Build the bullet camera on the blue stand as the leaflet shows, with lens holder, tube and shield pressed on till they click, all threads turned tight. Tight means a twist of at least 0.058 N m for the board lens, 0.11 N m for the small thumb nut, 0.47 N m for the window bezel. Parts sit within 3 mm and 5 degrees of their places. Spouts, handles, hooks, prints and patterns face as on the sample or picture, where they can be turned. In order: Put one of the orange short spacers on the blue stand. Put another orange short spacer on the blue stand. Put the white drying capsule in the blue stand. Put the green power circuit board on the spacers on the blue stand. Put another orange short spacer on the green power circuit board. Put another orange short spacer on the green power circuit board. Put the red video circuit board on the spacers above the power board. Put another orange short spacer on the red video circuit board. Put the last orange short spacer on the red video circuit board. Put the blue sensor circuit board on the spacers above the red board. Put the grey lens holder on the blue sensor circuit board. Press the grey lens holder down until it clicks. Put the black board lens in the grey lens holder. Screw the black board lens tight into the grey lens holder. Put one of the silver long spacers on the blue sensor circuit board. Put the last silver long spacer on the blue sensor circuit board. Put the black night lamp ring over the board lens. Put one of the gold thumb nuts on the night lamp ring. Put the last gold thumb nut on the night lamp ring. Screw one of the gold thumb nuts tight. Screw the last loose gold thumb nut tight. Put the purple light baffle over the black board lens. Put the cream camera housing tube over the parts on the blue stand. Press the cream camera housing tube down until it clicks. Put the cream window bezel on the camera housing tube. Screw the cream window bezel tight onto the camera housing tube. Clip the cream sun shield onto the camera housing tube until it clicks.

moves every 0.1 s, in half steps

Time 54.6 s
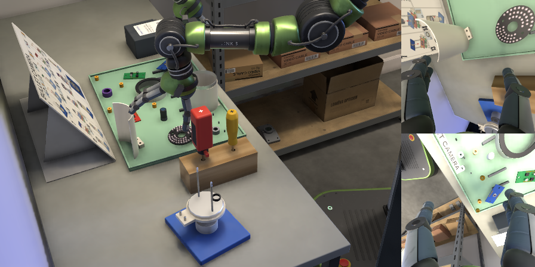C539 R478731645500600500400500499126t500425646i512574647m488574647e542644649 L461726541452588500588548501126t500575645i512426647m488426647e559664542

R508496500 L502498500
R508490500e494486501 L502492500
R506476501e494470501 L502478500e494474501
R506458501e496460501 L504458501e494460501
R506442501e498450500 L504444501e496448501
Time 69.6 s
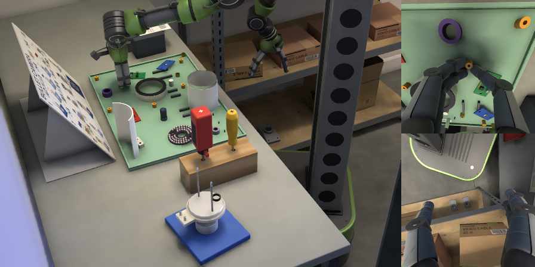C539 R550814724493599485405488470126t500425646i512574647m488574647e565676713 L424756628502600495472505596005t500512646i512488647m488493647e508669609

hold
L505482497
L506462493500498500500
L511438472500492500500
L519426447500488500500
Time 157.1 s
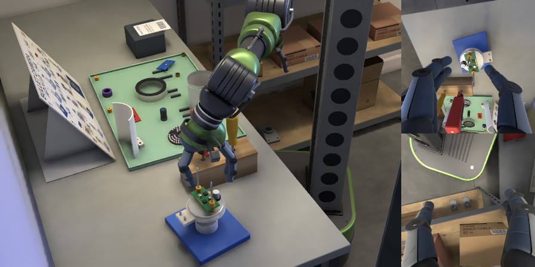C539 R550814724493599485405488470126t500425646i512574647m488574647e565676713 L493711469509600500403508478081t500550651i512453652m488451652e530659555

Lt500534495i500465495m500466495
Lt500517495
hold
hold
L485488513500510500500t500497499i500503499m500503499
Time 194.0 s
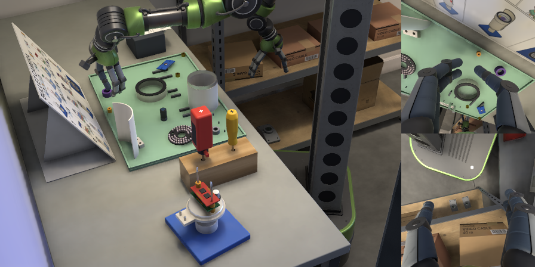C539 R550814724493599485405488470126t500425646i512574647m488574647e565676713 L421739592505600496431506573022t500520645i512481647m488481647e514671600

L477574528501512502500
L491546512
hold
hold
hold
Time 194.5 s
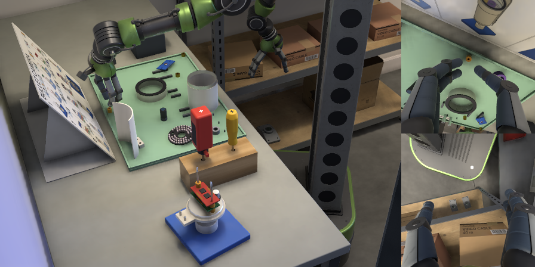C539 R550814724493599485405488470126t500425646i512574647m488574647e565676713 L418749595504600497435505576022t500520645i512481647m488481647e509669600

hold
hold
hold
L500500498500502500500
hold
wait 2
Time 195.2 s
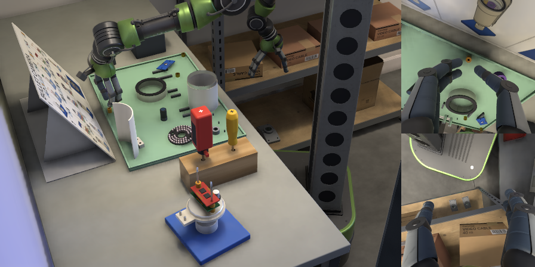C539 R550814724493599485405488470126t500425646i512574647m488574647e565676713 L418749595504600497436505577022t500520645i512481647m488481647e509669600

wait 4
L504512501500498500500
L504526501
L504532501
L502528499
L502524499
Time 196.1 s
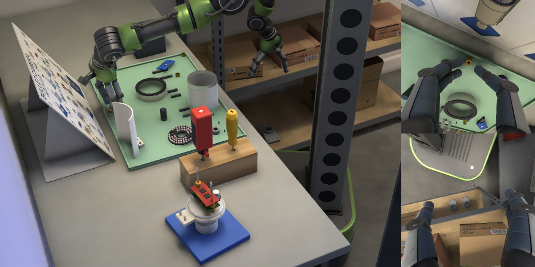C539 R550814724493599485405488470126t500425646i512574647m488574647e565676713 L418753595504600497435505576022t500520645i512481647m488481647e507668599

L502522499
L502514500
hold
hold
hold
Lt500496500i500505500m500506500
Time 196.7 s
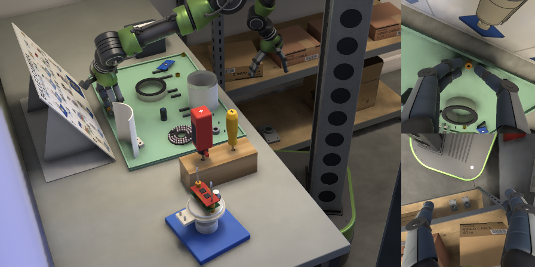C539 R550814724493599485405488470126t500425646i512574647m488574647e565676713 L418756595504600497435505576021t500520645i512481647m488482647e506668599

hold
Lt500496500i500505500
Lt500495500i500506500m500506500
Li500505500m500506500
Lt500495500i500506500m500506500
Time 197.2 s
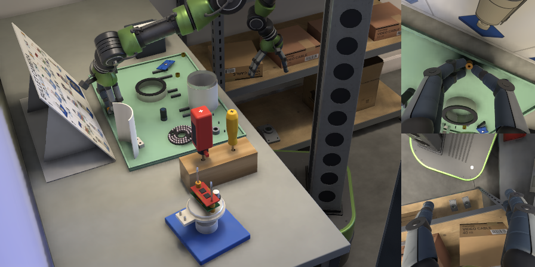C539 R550814724493599485405488470126t500425646i512574647m488574647e565676713 L418756595504600497435505576008t500514646i512489647m488490647e506668599

Lt500500501i500501500m500506500
Lt500498499i500502499m500501499
hold
Lt500496499i500504499m500501499
hold
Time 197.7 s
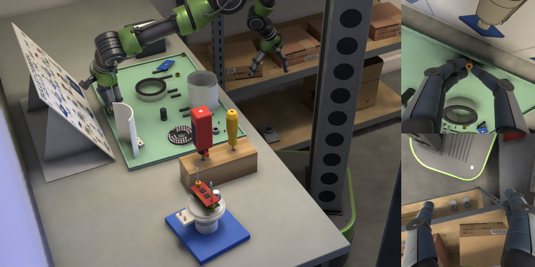C539 R550814724493599485405488470126t500425646i512574647m488574647e565676713 L418756595504600497435505576005t500513645i512489647m488493646e506668599

Lt500497500
hold
hold
L504482499500498500500
L509460496500494500500
L522432485500488500500
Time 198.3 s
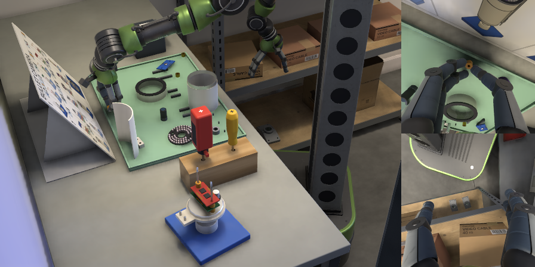C539 R550814724493599485405488470126t500425646i512574647m488574647e565676713 L419753594504600497434505575004t500513646i512489648m488495646e508668599

L539412472500482500500
L558398454500476500500
L567392440500474500500
L571392426500470500500
L569396416500470500500
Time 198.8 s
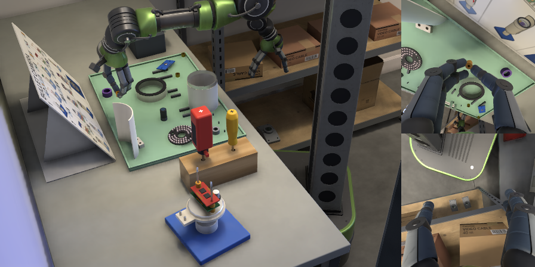C539 R550814724492599485405488470126t500425646i512574647m488574647e565676713 L430733584504600498422504563004t500513646i512489648m488495646e522674600

L565404404499468498500
L563412396499466498500
L561420389499464498500
L558426382500464500500
L558436376500464500500
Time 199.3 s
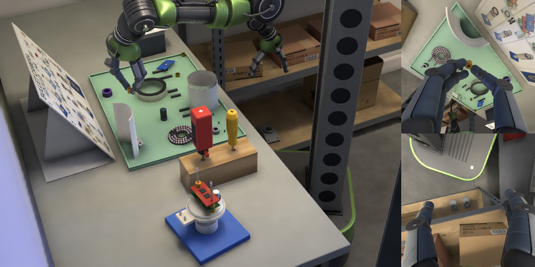C539 R550814724493599485405488470126t500425646i512574647m488574647e565676713 L442716562505600499410505542004t500513646i512489648m488495646e529675598

L557444372500464500500
L555454369499464498500
L556460367499464498500
L558468366499466498500
L561474364498468500500
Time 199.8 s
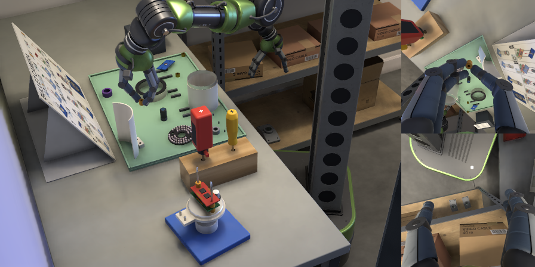C539 R550814724493599485405488470126t500425646i512574647m488574647e565676713 L453707535505600500402505519004t500513646i512489648m488495646e528673591

L562480365498468500500
L566484366498470500500
L570490368500470500500
L573494371500472500500
L577498372498474500500
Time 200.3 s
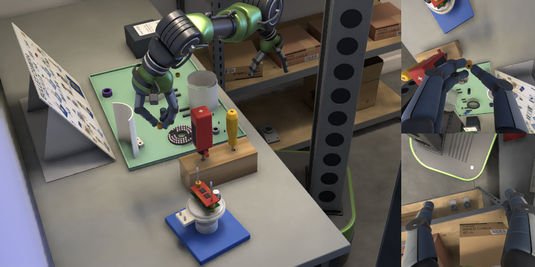C539 R550814724493599485405488470126t500425646i512574647m488574647e565676713 L466706508505600502400505498004t500513646i512489648m488495646e526670579

L583500376498476500500
L586504378498476500500
L589506381498476500500
L590510388498478500500
L590512398498478500500
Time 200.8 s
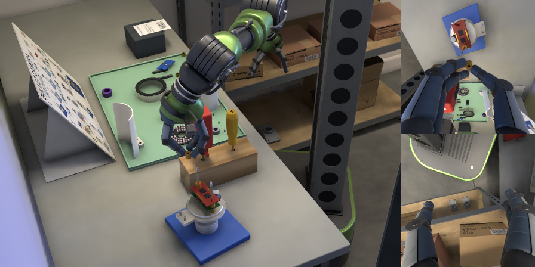C539 R550814724493599485405488470126t500425646i512574647m488574647e565676713 L483707483505600502402505481004t500513646i512489648m488495646e528665566

L576516419498478500500
L559518442498480500500
L534512467498486500500
L518506486
hold
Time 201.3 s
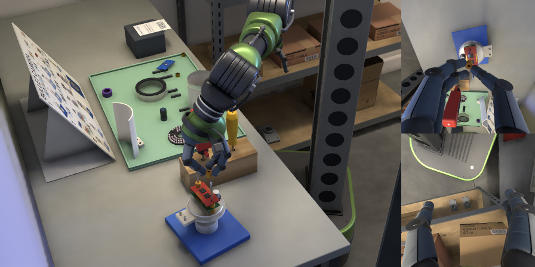C539 R550814724492599485405488470126t500425646i512574647m488574647e565676713 L492710473505600502404505471004t500513646i512489648m488495646e531663560

hold
hold
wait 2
L501498504
hold
hold
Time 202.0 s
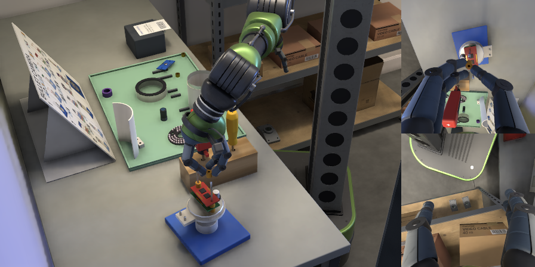C539 R550814724493599485405488470126t500425646i512574647m488574647e565676713 L492710474505600502404505471004t500513646i512489648m488495646e531663560

hold
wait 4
L506504493500500498500
L509510488
L509516486
L506520491
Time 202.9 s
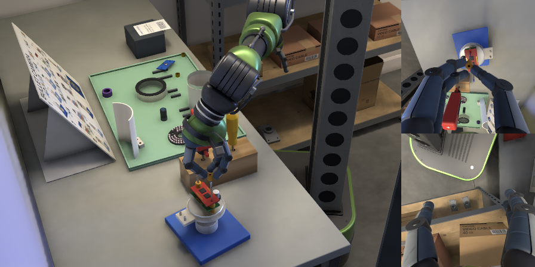C539 R550814724493599485405488470126t500425646i512574647m488574647e565676713 L493711472506600503405506471004t500513646i512489648m488495646e531662558

L503532497
L502546500
L501558502
L501566504
L501558502
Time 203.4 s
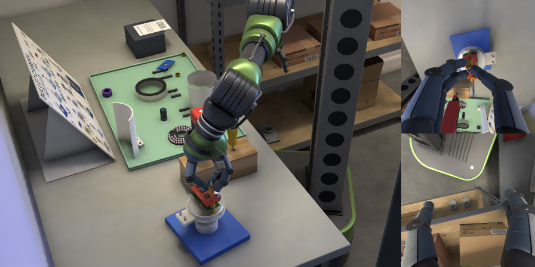C539 R550814724493599485405488470126t500425646i512574647m488574647e565676713 L493721471506600503405506471004t500513646i512489648m488495646e531662558

L501544502t500498499
Lt500499500i500501500
L503510503t500501500i500499500m500499500
Lt500502500i500498500m500497500
Lt500504500i500497500m500496500
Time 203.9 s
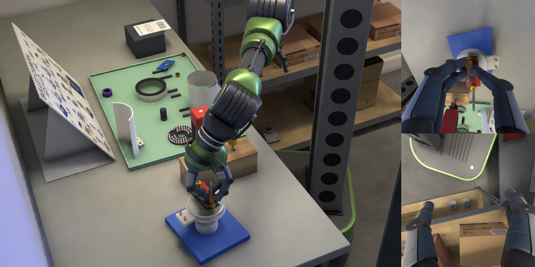C539 R550814724493599485405488470126t500425646i512574647m488574647e565676713 L493727471506600503405506471006t500514646i512488648m488494646e531661558

Lt500505500i500495500m500495500
Lt500505499i500496499m500492500
Lm500493501
Li500499499
Lt500500501i500500499
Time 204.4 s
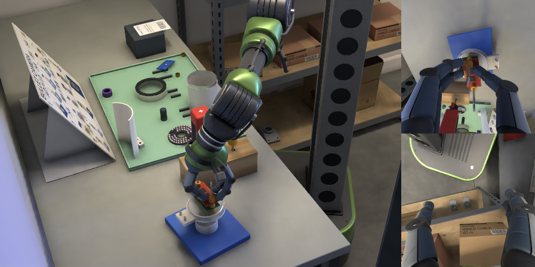C539 R550814724493599485405488470126t500425646i512574647m488574647e565676713 L493727471506600503405506471018t500519645i512483647m488485646e531661558

Lt500499500
Lt500499500
hold
hold
Lt500499500
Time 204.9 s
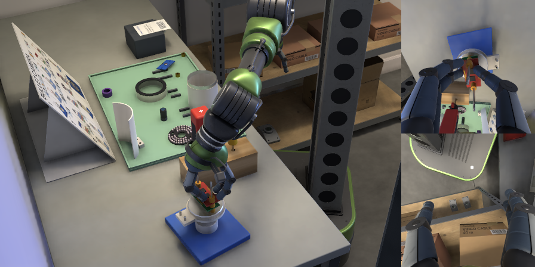C539 R550814724493599485405488470126t500425646i512574647m488574647e565676713 L493727471506600502405506471017t500518645i512484646m488485647e531661558

L501488502
L501470502
L501448502
L501428502
L502424500
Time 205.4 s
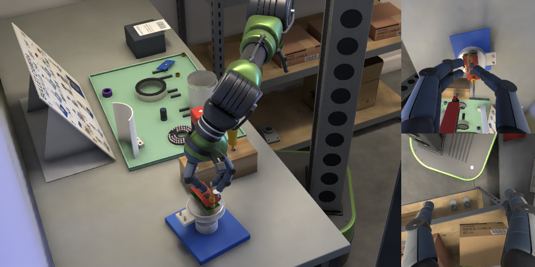C539 R550814724493599485405488470126t500425646i512574647m488574647e565676713 L493719472506600502405506471016t500517645i512484646m488485647e531662558

L502430500
L501450502
L501470502
hold
hold
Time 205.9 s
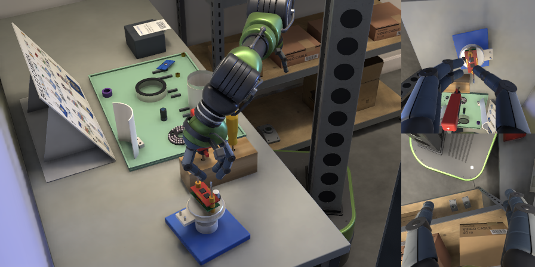C539 R550814724493599485405488470126t500425646i512574647m488574647e565676713 L493711471506600502405506471016t500517645i512484646m488485647e531662558

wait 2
Lt500502501i500497501m500497501
Lt500516505i500484505m500483504
Lt500534505i500464505m500465504
Lt500547501i500451500m500450500
Lt500542496i500460497m500460497
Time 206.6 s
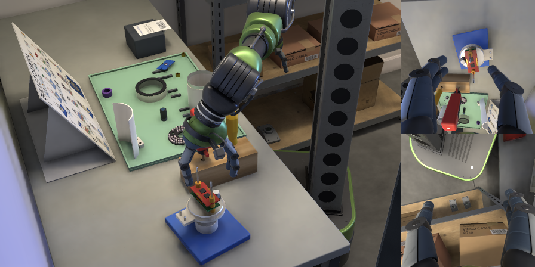C539 R550814724493599485405488470126t500425646i512574647m488574647e565676713 L493711471506600502405506471094t500556651i512445651m488445651e531661558

Lt500528495i500473495m500472495
Lt500513496
Li500495498
hold
L501492513t500492499i500508499m500508499
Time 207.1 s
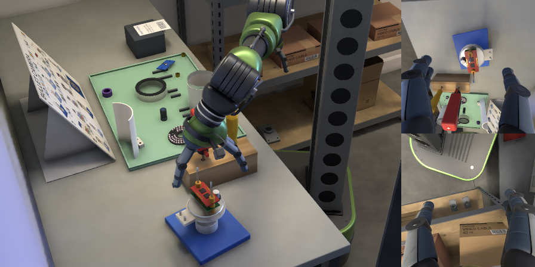C539 R550814724493599485405488470126t500425646i512574647m488574647e565676713 L493711471506600502405506471126t500575646i512427647m488426647e531661558

L501480531499500498500t500488500i500511500m500512500
L498466561t500489500i500511500
L497454592499504498500t500489500i500510500m500511500
L493448618498506500500t500489500i500510500m500511500
L492448632498510500500t500489500i500510500m500511500
